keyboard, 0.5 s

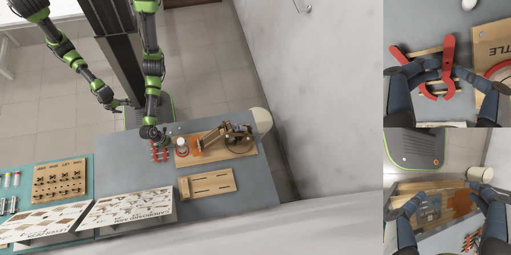R -445 1263 637, 45 87 21, 82 -49 29, 84, tips 0 -51 146, 12 50 147, -12 50 147. L -181 1286 382, -6 100 1, 99 6 -15, 28, tips 0 23 129, 12 -22 131, -12 -22 131. Base. Camera 2096, -1 93 37, 100 1 0

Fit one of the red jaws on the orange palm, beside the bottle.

L> x18 thumb 0 -10 0 index 0 9 0 middle 0 9 0
